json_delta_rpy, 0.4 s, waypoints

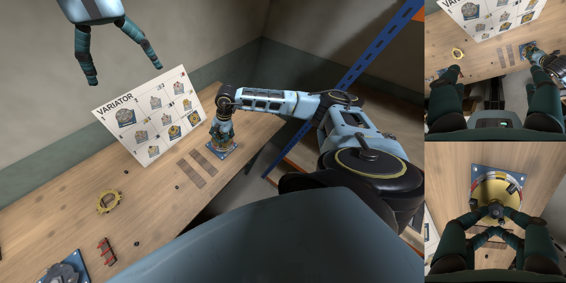R 428 -234 88, -4 7 -100, -88 -47 1, 19, tips 20 -17 130, 19 19 131, -19 5 127, -19 -5 127. L 472 -4 454, 0 0 -100, 0 -100 0, 112, tips 19 66 131, 19 -66 131, -19 -66 131, -19 66 131. Base. Camera 118 -34 619, 49 -25 -83, -45 -89 0

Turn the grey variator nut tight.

{"right": {"position": {"x": -4.4, "y": -2.8, "z": 0.2}, "rotation": {"roll": 0.1, "pitch": 0.0, "yaw": 15.0}, "grip": 0.04, "thumb": {"thumb_x": -1.4, "thumb_y": 26.3, "thumb_z": -13.7}, "index": {"index_x": -1.0, "index_y": -42.1, "index_z": -28.0}, "middle": {"middle_x": 0.0, "middle_y": -26.4, "middle_z": -19.8}, "ring": {"ring_x": 0.0, "ring_y": 27.6, "ring_z": -19.9}}, "left": {"position": {"x": -0.1, "y": 0.2, "z": 0.0}, "rotation": {"roll": 0.0, "pitch": -0.1, "yaw": 0.0}}, "base": {"forward": -0.1, "left": -0.1, "turn_left": 0.0}}
